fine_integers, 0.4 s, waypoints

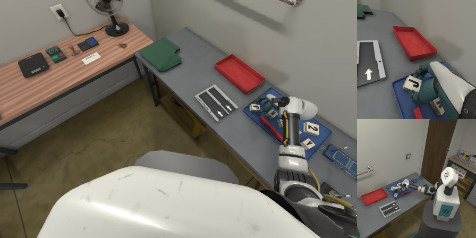R 532 -356 35, 1 34 -94, 100 -4 0, 34, tips 15 24 124, 24 73 125, 7 73 125, -10 40 63, -21 40 57. Base. Head 10 62. Camera 68 7 683, 44 8 -90, 17 -98 -1
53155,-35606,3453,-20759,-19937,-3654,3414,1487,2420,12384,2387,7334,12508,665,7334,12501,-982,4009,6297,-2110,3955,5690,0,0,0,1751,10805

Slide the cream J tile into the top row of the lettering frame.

53158,-35651,8233,-22691,-17325,-3197,1963,1639,3967,12043,2285,6525,12354,582,6467,12301,-978,4007,5908,-2091,3997,5360,-2,-9,1,1749,10798
